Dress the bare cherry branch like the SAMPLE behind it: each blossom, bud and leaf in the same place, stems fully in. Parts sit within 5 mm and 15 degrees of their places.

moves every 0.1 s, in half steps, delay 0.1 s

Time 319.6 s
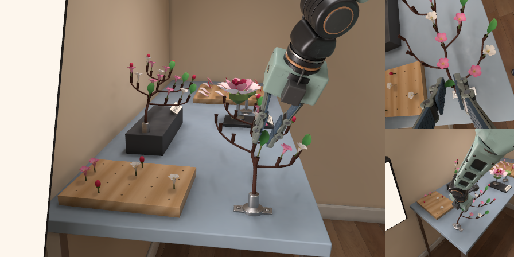C518 R538561424482587545596525490019e601435361

R496520499
R497512500
hold
hold
R500502500500500500516
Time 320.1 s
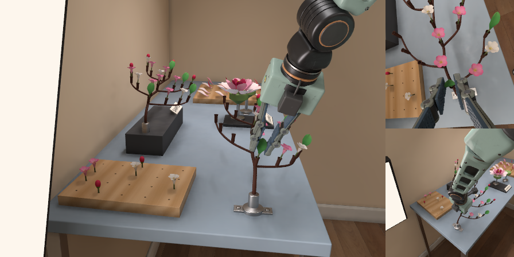C518 R537564424482587545596525490019e598436360

hold
R500500500
hold
R503488500
R506470500
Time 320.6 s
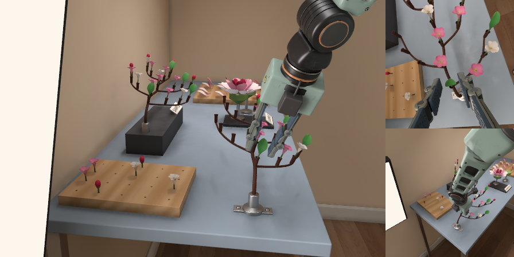C518 R537564424482587545596525490035e599436360

R507448499500498500500
R504434499501494499500
R490426499503486497500
R467422502503474494500
R445432502504466493500
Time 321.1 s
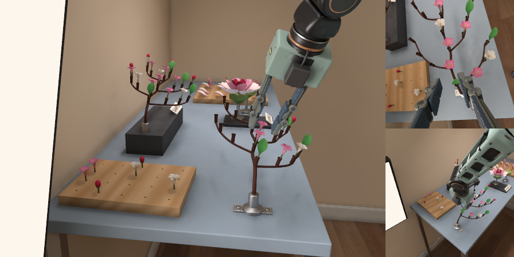C518 R537547424480587545597524498035e616430372

R426448501506464494500
R412466501506462494500
R408484502506462494500
R408498502504462496500
R409510501504462496500
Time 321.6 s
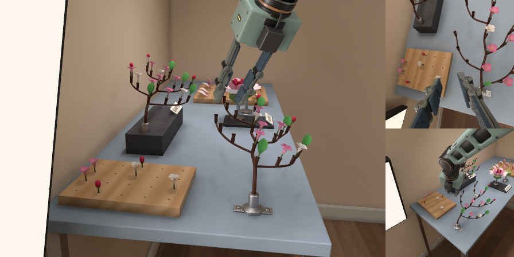C518 R513537424470587538592517536035e605432368

R408520502504462496500
R411528502504462496500
R411532502504460496500
R414536502504462496500
R415540501504462496500
